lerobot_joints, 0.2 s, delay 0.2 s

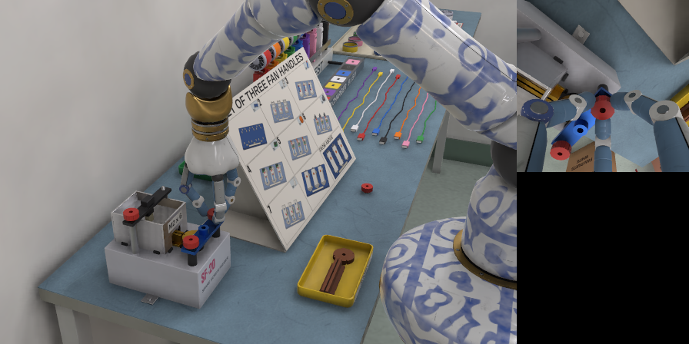R joints -31 46 -44 100 39 50 140, 538 -12 130, 0 -2 -100, -99 -15 0, 20, tips 0 -17 146, 14 9 146, -16 10 146. Torso joints 589. Base. Camera 122 797 714, 33 -81 -49, -92 -38 0
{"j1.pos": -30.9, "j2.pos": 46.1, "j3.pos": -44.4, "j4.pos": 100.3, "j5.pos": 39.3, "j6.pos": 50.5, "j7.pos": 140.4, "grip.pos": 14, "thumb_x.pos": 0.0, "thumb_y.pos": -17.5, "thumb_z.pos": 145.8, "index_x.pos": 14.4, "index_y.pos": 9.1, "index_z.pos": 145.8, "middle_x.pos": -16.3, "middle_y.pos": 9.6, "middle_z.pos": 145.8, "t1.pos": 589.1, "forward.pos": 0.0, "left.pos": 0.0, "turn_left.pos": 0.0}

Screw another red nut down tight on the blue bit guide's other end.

{"j1.pos": -30.7, "j2.pos": 45.7, "j3.pos": -43.9, "j4.pos": 100.3, "j5.pos": 38.8, "j6.pos": 50.4, "j7.pos": 138.8, "grip.pos": 17, "thumb_x.pos": 0.0, "thumb_y.pos": -20.4, "thumb_z.pos": 146.1, "index_x.pos": 16.6, "index_y.pos": 11.0, "index_z.pos": 146.3, "middle_x.pos": -17.9, "middle_y.pos": 10.2, "middle_z.pos": 146.2, "t1.pos": 589.2, "forward.pos": 0.1, "left.pos": 0.0, "turn_left.pos": 0.0}
